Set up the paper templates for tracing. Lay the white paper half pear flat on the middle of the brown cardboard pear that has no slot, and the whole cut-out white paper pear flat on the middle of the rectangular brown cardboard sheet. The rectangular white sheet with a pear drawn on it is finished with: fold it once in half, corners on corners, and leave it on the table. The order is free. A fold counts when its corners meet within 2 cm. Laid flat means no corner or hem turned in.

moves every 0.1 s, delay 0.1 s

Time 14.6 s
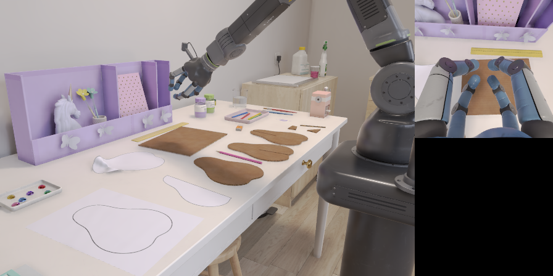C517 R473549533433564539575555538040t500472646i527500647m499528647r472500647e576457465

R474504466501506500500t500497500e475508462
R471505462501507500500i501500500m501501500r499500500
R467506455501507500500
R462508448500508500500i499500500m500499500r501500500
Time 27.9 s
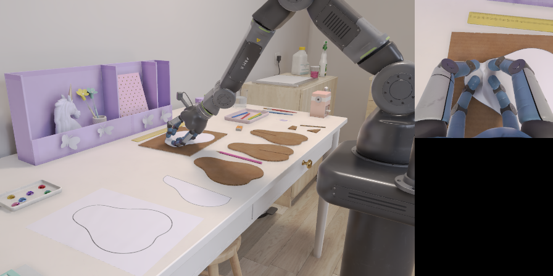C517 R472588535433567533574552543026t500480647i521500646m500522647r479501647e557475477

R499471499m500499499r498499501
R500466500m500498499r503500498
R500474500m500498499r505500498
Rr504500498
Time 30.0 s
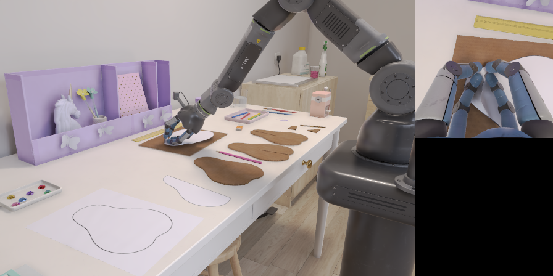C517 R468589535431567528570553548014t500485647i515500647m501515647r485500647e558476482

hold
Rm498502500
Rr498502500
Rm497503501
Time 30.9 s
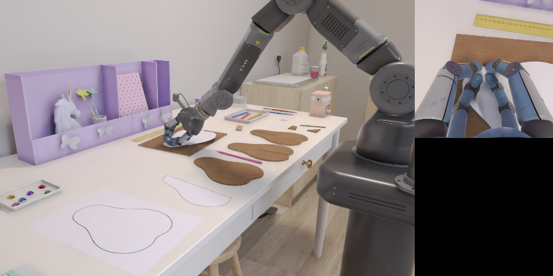C517 R468589535431566528570553548013t500485647i515500647m501514646r486499646e558477482

R501504500500490499500m495504502
R501504500500489499500
R501504501500489500500m495504502r496504502
R500501501500491500500
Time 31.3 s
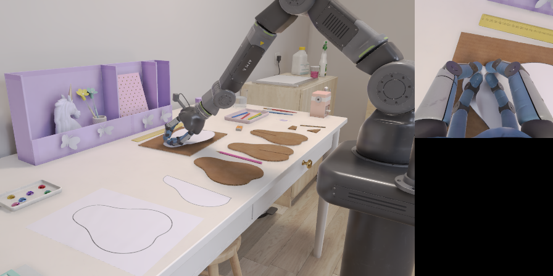C517 R468589534428567520564553556013t500485647i515500647m501514646r486499646e561477489

R501498501r495505502
R501492500
R501486500m496504502
R500478500e516489503
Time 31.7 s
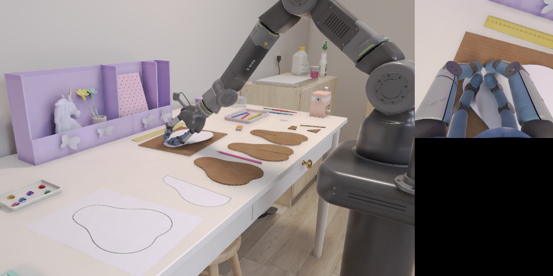C517 R468588535427567515560553560016t500485647i515500647m498517647r484502647e565478493

R500471500m502498500r501498499e520486502
R500472500m504497499r503497499e518487501
R500482500r503497499e510492499
Rm502498499
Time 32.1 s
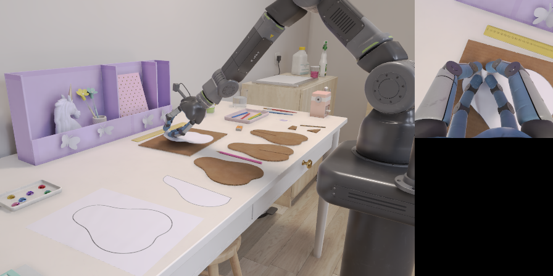C517 R468580535427567515560553561016t500485647i515500647m498517648r483502647e570473493

hold
hold
hold
hold
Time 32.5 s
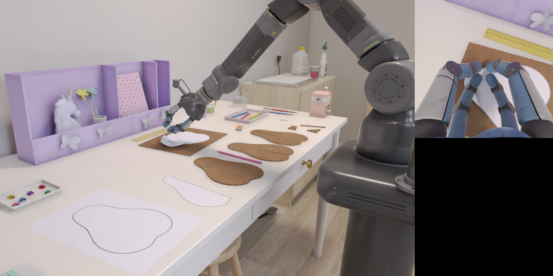C517 R468578535427567514560553561015t500485647i515500647m500516647r485500647e571472493

R497506498499506500500
R495512497499511500500e477502478
R495517496499511499500e472504475
R497516499e476506481
R499516501500503500500e484508491
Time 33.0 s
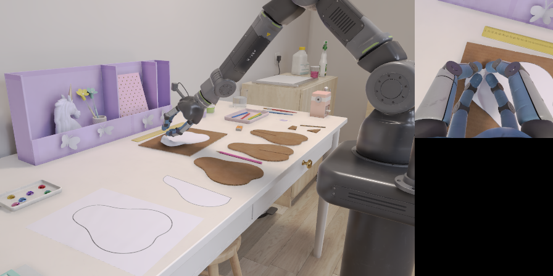C517 R467581534429567520565553554015t500485647i515500647m500515647r485500647e566473488

R499516500e487508496
R499514500e490508498
R500512500e492506499
R500510500e494505500
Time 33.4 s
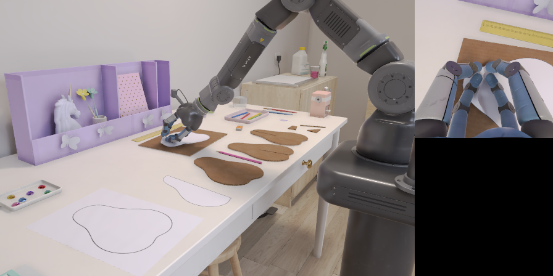C517 R466587534429567522566553553015t500485647i515500647m500515647r485500647e561476486

R500508500e495505500
R500506500e496503500
Re498502500
hold
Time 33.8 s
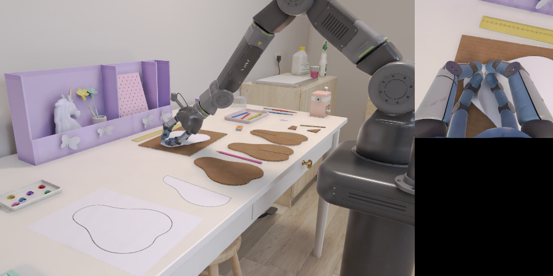C517 R466589534429567522566553553014t500485647i515500647m501514646r486499646e559477486

hold
Rt500497500i504500500m498506501r494502501
R499502501t500490499i509500500m498513501r487502500
Rt500486499i513500500m497520500r480502500
R500501502t500490500m498521501r479502501
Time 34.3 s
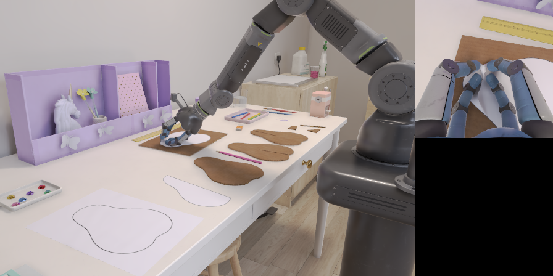C517 R466589534429567522566553553023t500478646i520500647m501517645r483499645e559478486

R501502502m498521502r480502501
Rm498518502r483502502
R501504502m498517503r485502503
Rr486502504
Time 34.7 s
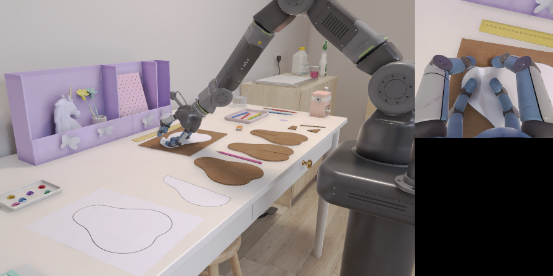C517 R465588535429567522566553553040t500471647i528500647m499527643r472500643e560477486

R501505502m499516504
R501505502m500515505r487502504
Rr488502505
Rm501515506
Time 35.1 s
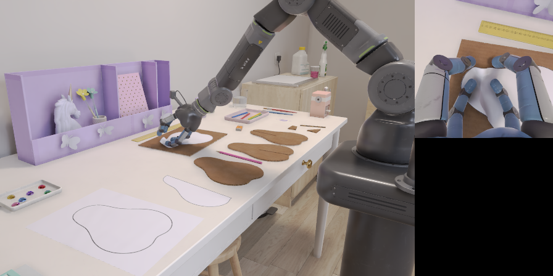C517 R465587535429567522566553553042t500471647i529500647m498529644r469501645e560477487

hold
Rm502514505r489501504
hold
R501507501r490500504
Rm502515504
R501506501
R501499501
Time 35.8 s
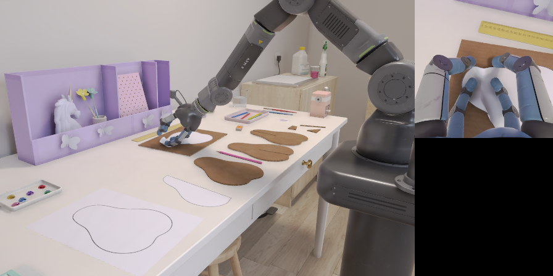C517 R465587535429567522566553553042t500471647i529500647m500529647r471501647e560477487

R501491501r489500502
R501482501m501513502
R500474500m500507501
R500468500m499494498r505499498
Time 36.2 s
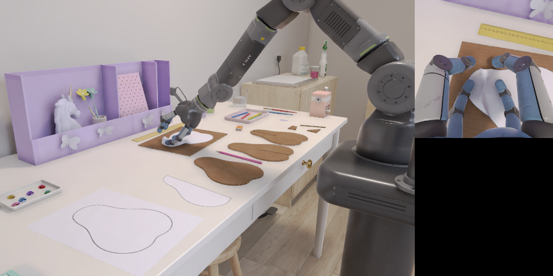C517 R466583536429567522567553553055t500471647i529500647m501542650r462501649e562475487

R500468500m499488497r509499498e525486507
R500477500m499489497r509500498e519490507
R500487500m499493498e511495505
Re504499502
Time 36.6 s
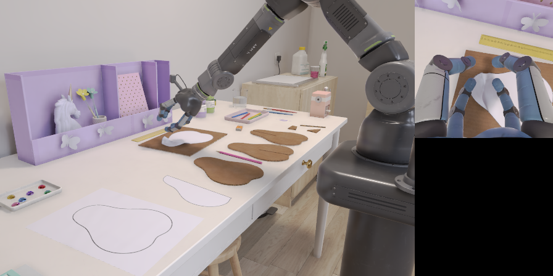C517 R466574536429567522567553553045t500471647i529500647m500531647r469500647e569471489

R500499500
Rm500499500
R500500497500499500500t500499500i501500500m500501500r500500499
R503497484500493500500m500501500e511496505
R507493468500486500500i501500500e521493509
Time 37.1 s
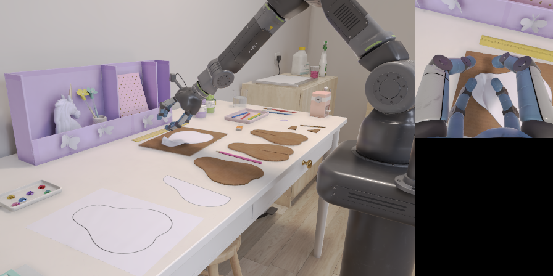C517 R466573535429567522566553553043t500471647i529500647m500529647r471500647e570470489

R510491457501480500500e525490508
R510491451500478500500
R510491450500477500500
R511492450500477500500
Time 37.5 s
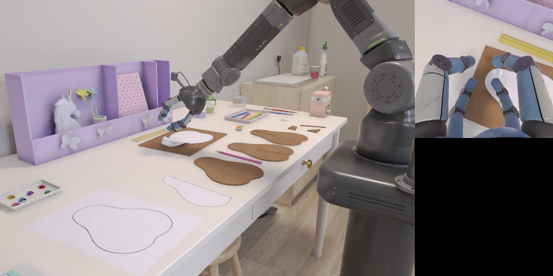C517 R468570522426567508555553565045t500470647i530500647m500530647r471500646e577467491

R511491450500477500500
R510492450500477500500
R510491450499477500500
R510491451499477499500
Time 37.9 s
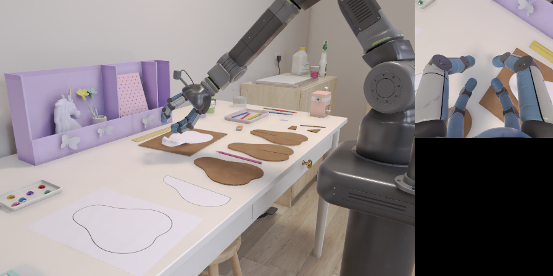C517 R472567504426567488535552578045t500470647i530500647m500530647r471500646e580463487

R510491452500478499500
R509491451500478500500
R509491451500477500500
R509490451500477500500
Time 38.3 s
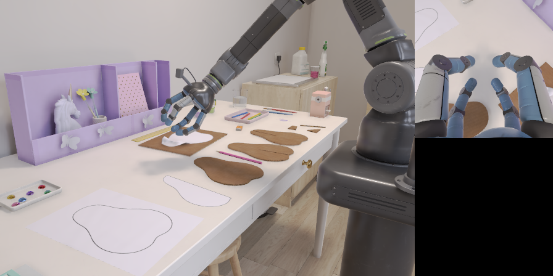C517 R476564484434567467511552585045t500470647i530500647m500530647r471500646e582460482

R509490451500477500500
R509491450499478500500
R509491451499478500500
R508491453500479500500
